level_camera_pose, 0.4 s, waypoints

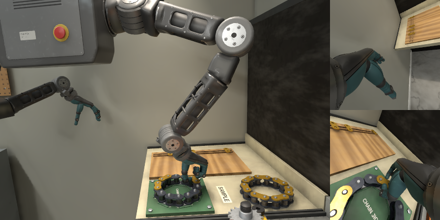R 88 415 771, -2 100 6, 88 -1 48, 9, tips 18 30 107, 18 63 108, 6 45 63, -10 43 55. L -410 247 1131, 1 100 -1, -80 0 -61, 96, tips 15 12 123, 21 -106 124, 4 -106 125, -13 -107 122. Base. Camera 456, -1 18 98, 100 5 0
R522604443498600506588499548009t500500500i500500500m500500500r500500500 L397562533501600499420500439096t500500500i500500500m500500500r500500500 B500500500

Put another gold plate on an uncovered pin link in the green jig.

R522604443498600506588498548017t500494501i499506500
